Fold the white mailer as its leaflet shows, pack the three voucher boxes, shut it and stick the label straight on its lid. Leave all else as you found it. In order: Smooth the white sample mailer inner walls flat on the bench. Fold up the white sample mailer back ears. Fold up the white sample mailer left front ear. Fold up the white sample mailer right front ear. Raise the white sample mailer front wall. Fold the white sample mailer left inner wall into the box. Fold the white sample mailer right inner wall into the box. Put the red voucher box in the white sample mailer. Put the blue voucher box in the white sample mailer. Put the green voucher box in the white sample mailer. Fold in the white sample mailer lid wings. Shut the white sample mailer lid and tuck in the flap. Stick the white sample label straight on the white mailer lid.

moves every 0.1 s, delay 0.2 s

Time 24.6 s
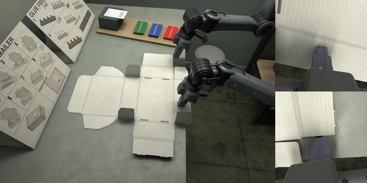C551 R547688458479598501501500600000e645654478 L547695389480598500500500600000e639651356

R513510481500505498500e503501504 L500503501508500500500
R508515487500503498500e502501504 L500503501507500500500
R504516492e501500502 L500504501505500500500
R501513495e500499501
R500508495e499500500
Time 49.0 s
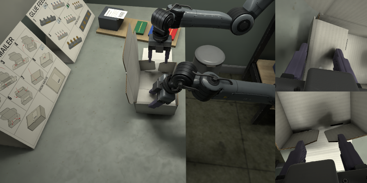C551 R524678440499600500400499507063e608637458 L515677385457588523507478597052e627645365

L501504501497500500500
L501508501494500501500
L501511501493500501500
L502513501494500500500
L503509501496500500500
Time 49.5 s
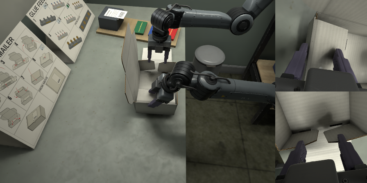C551 R523678440498600500400498507062e608637459 L515679385458589520507481598051e626645365

hold
hold
hold
L502505500
L502507500499500500500
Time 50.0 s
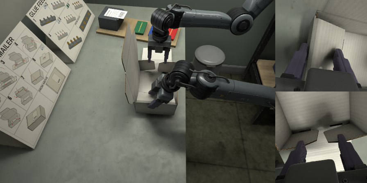C551 R523678440498600500400498507062e608637459 L515681386458589516507486599052e626645361

L502508500498500501500
L502509499498500501500e500501488
L502509499498499501500
L502509498498499501500
L502509498498500501500
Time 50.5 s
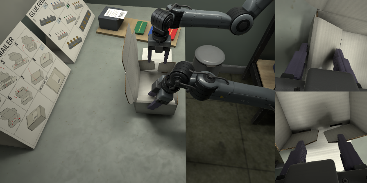C551 R523678440498600500400498507062e608637459 L515683385457589514507488599052e626646358

L502509498498500501500
L502508498497500501500
L502508497497500501500
L502508496496499501500
L503509497496499502500
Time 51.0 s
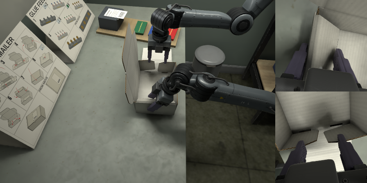C551 R523678440499600500400499507062e608637459 L514686385455588511507492599052e626646354

L502509496496500502500
R504514500 L502508496495500501500
L502508496495500501500
L502509496496500501500
L502509496496500502500
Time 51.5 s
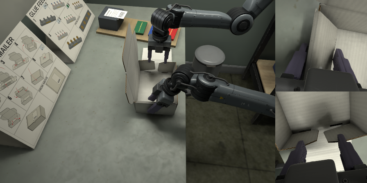C551 R523678440498600500400498507062e608637459 L514689385452587505507499600052e625646349

L502507495496499502500
L502505495497499501500
L502503496498500500500
hold
hold
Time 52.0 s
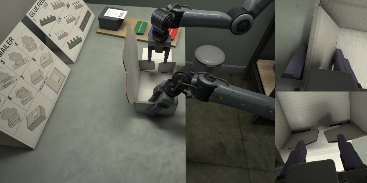C551 R524678440498600500400498507062e608637459 L515692384449586500507504600052e625645345

R504514500500500498486 L500500489493500506468
L500498482488501512460
R505514499 L501499482492500509460
L501501487497499504460
L501501493499500502490
L502503497499500502490
